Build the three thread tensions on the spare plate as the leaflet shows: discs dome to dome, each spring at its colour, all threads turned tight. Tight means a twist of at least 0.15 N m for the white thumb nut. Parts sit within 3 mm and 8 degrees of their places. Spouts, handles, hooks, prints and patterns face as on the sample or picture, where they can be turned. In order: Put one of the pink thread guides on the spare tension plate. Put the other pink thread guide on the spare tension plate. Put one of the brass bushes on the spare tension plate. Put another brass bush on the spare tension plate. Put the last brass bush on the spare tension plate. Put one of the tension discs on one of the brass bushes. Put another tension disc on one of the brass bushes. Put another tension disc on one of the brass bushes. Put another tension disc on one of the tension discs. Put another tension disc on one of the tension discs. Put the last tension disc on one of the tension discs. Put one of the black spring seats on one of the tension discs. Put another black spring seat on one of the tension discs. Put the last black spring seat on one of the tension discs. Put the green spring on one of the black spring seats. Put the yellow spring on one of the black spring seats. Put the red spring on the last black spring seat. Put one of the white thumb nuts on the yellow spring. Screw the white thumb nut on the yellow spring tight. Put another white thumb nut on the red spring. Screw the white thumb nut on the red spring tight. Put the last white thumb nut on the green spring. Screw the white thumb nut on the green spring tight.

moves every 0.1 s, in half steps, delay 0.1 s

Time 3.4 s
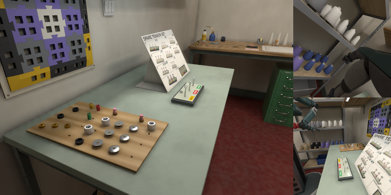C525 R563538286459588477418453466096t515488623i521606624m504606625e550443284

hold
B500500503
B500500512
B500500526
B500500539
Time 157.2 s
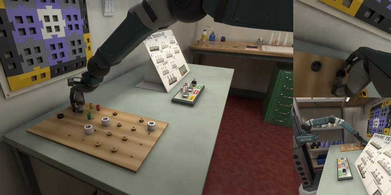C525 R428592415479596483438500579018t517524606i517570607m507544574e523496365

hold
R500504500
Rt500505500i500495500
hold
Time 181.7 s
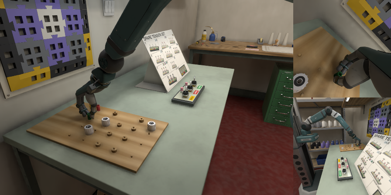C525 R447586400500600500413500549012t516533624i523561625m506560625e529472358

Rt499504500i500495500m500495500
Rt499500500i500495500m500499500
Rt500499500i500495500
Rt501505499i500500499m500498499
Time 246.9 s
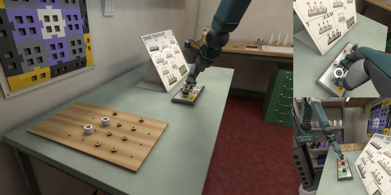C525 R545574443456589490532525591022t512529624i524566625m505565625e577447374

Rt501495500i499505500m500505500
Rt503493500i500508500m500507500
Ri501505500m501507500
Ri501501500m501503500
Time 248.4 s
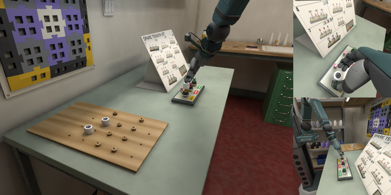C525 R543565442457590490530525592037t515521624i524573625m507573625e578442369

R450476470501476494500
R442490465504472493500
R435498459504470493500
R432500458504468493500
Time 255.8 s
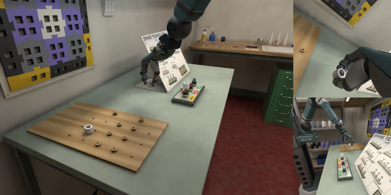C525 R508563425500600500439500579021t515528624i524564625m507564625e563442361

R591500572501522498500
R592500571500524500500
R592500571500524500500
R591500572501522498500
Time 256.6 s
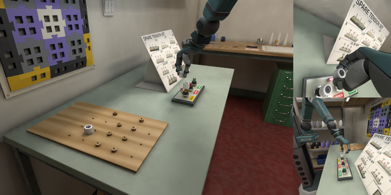C525 R544564454500600499467501594021t515528624i524564625m507564625e576446373

R556522540502512501500
R528528519500506500500
R510518507
R504506502
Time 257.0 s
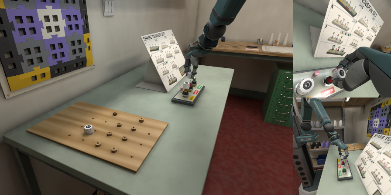C525 R551568460500600500473501596021t515528624i524564625m507564625e579449378

R503500499
hold
R500502500
R503506499
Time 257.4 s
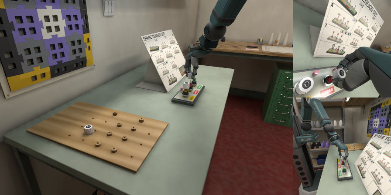C525 R552569460500600500473500596021t515528624i524564625m507564625e579449378

R504510497
R503514499
R500516500
R500516500
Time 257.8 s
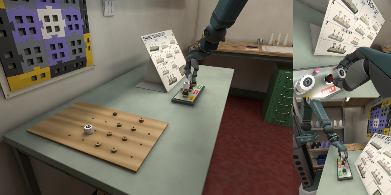C525 R552571460500600500473500596021t515528624i524564625m507564625e578451379

R500512500501502503500
R500508500499510506500
R503504499498518512500
R504502500497522514500
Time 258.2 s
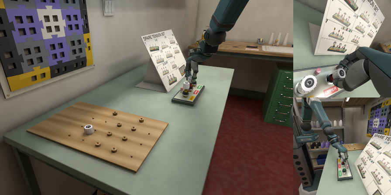C525 R552573460496600499479500598021t515528624i524564625m507564625e578452380

R504502500497522514500
R503502499499522515500
R503502499499520515500t500509498i500496499m499496499
R503502499499514511500t500503500i500499500m500499500
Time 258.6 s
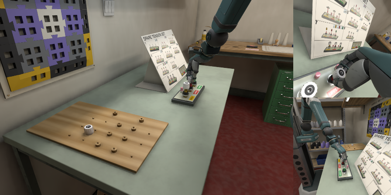C525 R552573460485599500494500600021t515528624i524564625m506564625e579451380

Rt500499500i500501500m500501500
Rt500497500i499503500m501503500
Rt500495500i500505500m500505500
Rt501494500i500507500m500507500
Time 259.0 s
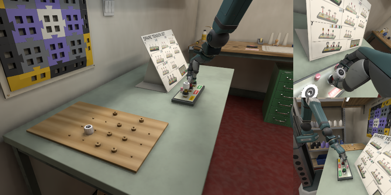C525 R552573460483598500497500600027t514525624i524567625m507567625e579452380

Rt501497500
hold
R500500500498498499500
R498500504491490491500
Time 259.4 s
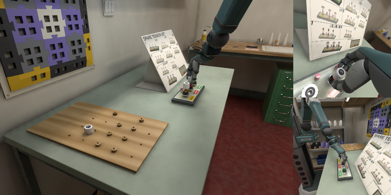C525 R552573460483599499497500600036t515522624i524572625m507572625e579452380

R495500504483482484500
R495500504479478480500
R495500504479476480500
R495500504478474482500
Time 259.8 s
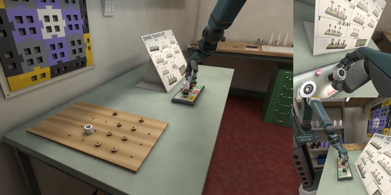C525 R552573460497599484483515597036t515522624i524572625m507573625e578454382

R494500503480476483500
R496500503487484491500
hold
hold
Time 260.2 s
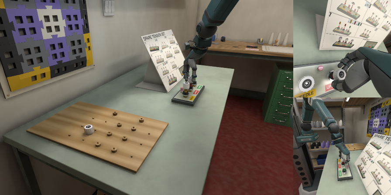C525 R552574460507597475474526593036t515522624i524573625m507573625e577457384

hold
R490504511500500500500
R481506519500498500500
R475506521500496500500
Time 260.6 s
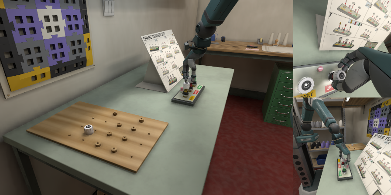C525 R550574462507596475473526593039t515519624i524573625m507573625e576458385

R477502522
R482502526t501507500
R490502528t500511499
R500500530t497513499
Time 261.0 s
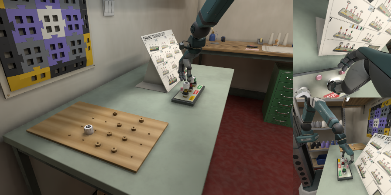C525 R546574466508596475472527592043t520515625i524573625m507573625e574462387

R511500526502502501500t494512499
R522502518502504501500t491510499
R528504508500504500500t490505499
R527502496500504500500t494500499
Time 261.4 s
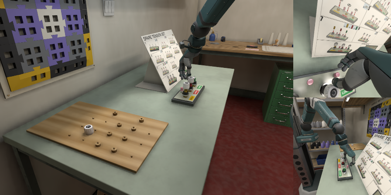C525 R550575470507597475475526593029t514528624i524573625m507573625e576464389

R523500487t498497500
R515500481t502494501
R508500477t503493501
R498500474t504491501
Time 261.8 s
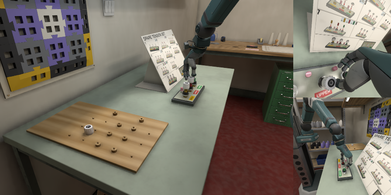C525 R554575467507597475476526593029t511528623i524573625m507573625e578461388

R487500473500498500500t506490502
R476500481500496500500t509490502
R469500491500494500500t512494502
R470500505t511501500
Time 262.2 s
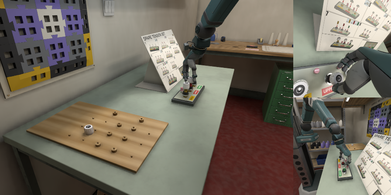C525 R550575463508597475473526593045t514513625i524573625m507573625e576459386

R478500516500498500500t508506500
R486500522t504508499
R493500526t500508499
R503500524500502500500t497507499
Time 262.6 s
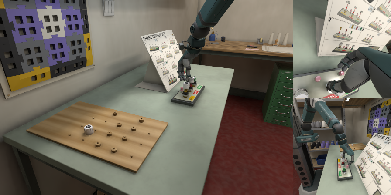C525 R546575467508597475472526592039t523518625i524573625m507573625e574462388

R514502521500504500500t496506499
R522500514500504500500t494504500
R529500506500504500500t492502500
R528500494500504500500t491499500
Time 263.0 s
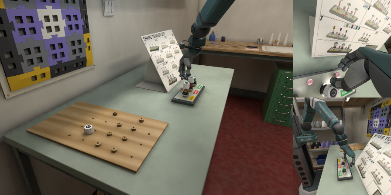C525 R550575470507597475475526593031t520527624i524573625m507573625e576464389

R523502483t492496501
R514502473t494494501
R506502471t497491501
R494502472500498500500t501491501
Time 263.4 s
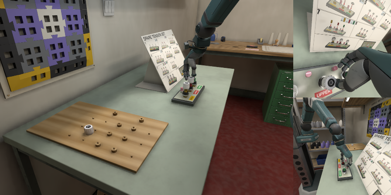C525 R554575467507597475476526593031t509527623i524573625m507573625e578461387

R483502476500496500500t504491501
R475500483500496500500t507492502
R470500493500496500500t511496501
R472500506500496500500t511502501
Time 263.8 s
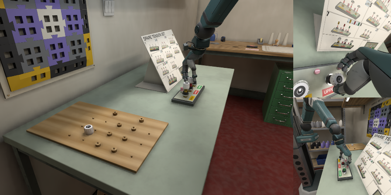C525 R550575463507597475473526593046t510512625i524573625m507573625e576460386

R477500517t510507500
R488500523t506510500
R497500528t502512499
R509500525500502500500t499512499
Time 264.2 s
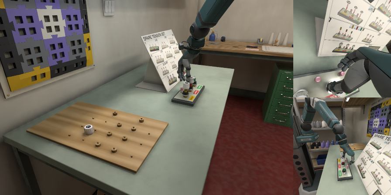C525 R546575467508597475472526592041t522516625i524573625m507573625e574463388

R518500521500504500500t496510499
R526500511500504500500t494506499
R527500501500504500500t492502500
R523500490500504500500t493499500
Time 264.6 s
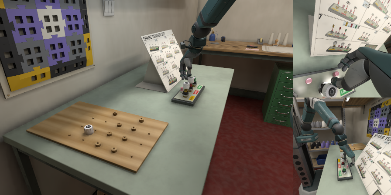C525 R551575470507596475475526593029t519529623i524573625m507573625e576464389

R519502481t494495500
R511502474t496493501
R501502471t498490501
R490500472500498500500t501489502
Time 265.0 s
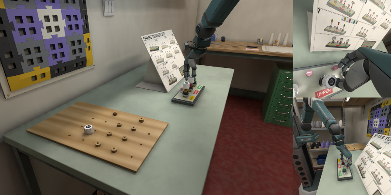C525 R554575466507597475476526593029t509529623i524573625m507573625e578461387

R483500477500496500500t504489502
R483502484t509491502
R489500494500498500500t511497501
Rt511501500
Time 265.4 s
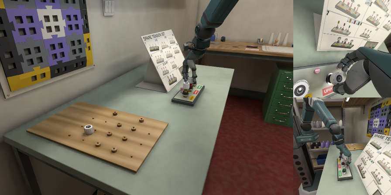C525 R551575463507597475474526593043t511514625i524573625m507573625e576459386

Rt508504500
Rt506506500
Rt504508500
Rt503509499
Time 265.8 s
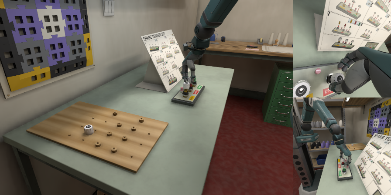C525 R551575463507596475473526593043t518514625i524573625m507573625e576459386

Rt501510499
R494500503t500511499
R482500504500498500500t500511499
R475498509500496500500t500513498
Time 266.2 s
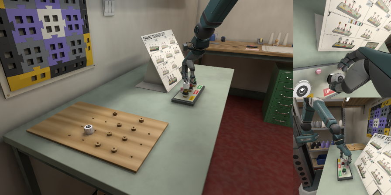C525 R550575463508596475473527593042t518516625i524573625m507573625e576460386

R477498517t499514498
R485500524
R494500529502500501500t495511498
R505500525502502501500t494507499
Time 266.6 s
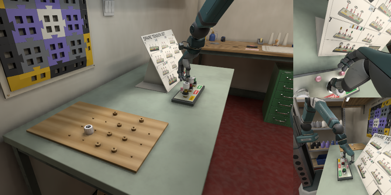C525 R546575467508596475472526592030t520528623i524573625m507573625e574463388

R514500521t494501500
R520500513500504500500t497496501
R525500504500504500500t500492501
R525500495500504500500
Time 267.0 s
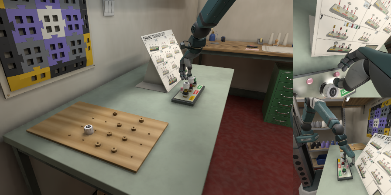C525 R550575470507597475475526593030t514528624i524573625m507573625e576464389

R522500484t501493501
R515502476500502500500t500491501
R506502471500500500500t501489502
R493502469500498500500t503487502
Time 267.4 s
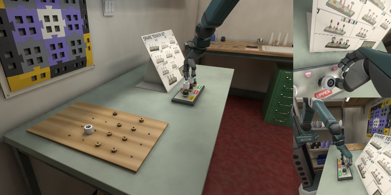C525 R554575467507597475476526594029t511528623i524573625m507573625e578461388

R483502473500496500500t505486502
R475500483500496500500t509491501
R471500496500496500500t510498500
R474500507500496500500t508503500
